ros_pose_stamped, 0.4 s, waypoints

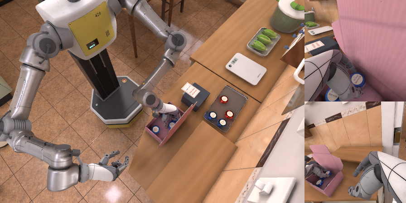R 647 -338 169, -13 73 -67, 98 18 0, 16, tips 15 28 134, 17 73 135, 7 47 80, -11 43 71. L 705 -48 44, 42 -28 -86, -45 -89 7, 26, tips 14 -21 134, 17 -79 135, 7 -49 68, -11 -47 60. Base. Camera 806 -311 896, -29 31 -90, 74 67 -1
right_pose: {position: {x: 0.6472, y: -0.3375, z: 0.1690}, orientation: {x: -0.585, y: -0.700, z: -0.262, w: 0.313}}
right_gripper: {position: 0.0164}
right_thumb: {thumb_x: 0.0148, thumb_y: 0.0276, thumb_z: 0.1342}
right_index: {index_x: 0.0168, index_y: 0.0733, index_z: 0.1351}
right_middle: {middle_x: 0.0065, middle_y: 0.0471, middle_z: 0.0802}
right_ring: {ring_x: -0.0107, ring_y: 0.0434, ring_z: 0.0712}
left_pose: {position: {x: 0.7052, y: -0.0476, z: 0.0438}, orientation: {x: 0.941, y: -0.215, z: 0.245, w: 0.091}}
left_gripper: {position: 0.0262}
left_thumb: {thumb_x: 0.0138, thumb_y: -0.0212, thumb_z: 0.1337}
left_index: {index_x: 0.0168, index_y: -0.0788, index_z: 0.1349}
left_middle: {middle_x: 0.0068, middle_y: -0.0485, middle_z: 0.0679}
left_ring: {ring_x: -0.0108, ring_y: -0.0472, ring_z: 0.0601}
base: {forward: 0.0000, left: 0.0000, turn_left: 0.000}

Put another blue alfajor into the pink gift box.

right_pose: {position: {x: 0.6472, y: -0.3375, z: 0.1687}, orientation: {x: -0.585, y: -0.700, z: -0.262, w: 0.313}}
right_gripper: {position: 0.0169}
right_thumb: {thumb_x: 0.0148, thumb_y: 0.0274, thumb_z: 0.1349}
right_index: {index_x: 0.0165, index_y: 0.0734, index_z: 0.1356}
right_middle: {middle_x: 0.0064, middle_y: 0.0472, middle_z: 0.0802}
right_ring: {ring_x: -0.0106, ring_y: 0.0434, ring_z: 0.0711}
left_pose: {position: {x: 0.7049, y: -0.0476, z: 0.0226}, orientation: {x: 0.941, y: -0.216, z: 0.246, w: 0.092}}
left_gripper: {position: 0.0112}
left_thumb: {thumb_x: 0.0145, thumb_y: -0.0316, thumb_z: 0.1319}
left_index: {index_x: 0.0179, index_y: -0.0681, index_z: 0.1330}
left_middle: {middle_x: 0.0068, middle_y: -0.0485, middle_z: 0.0678}
base: {forward: -0.0001, left: -0.0001, turn_left: 0.000}
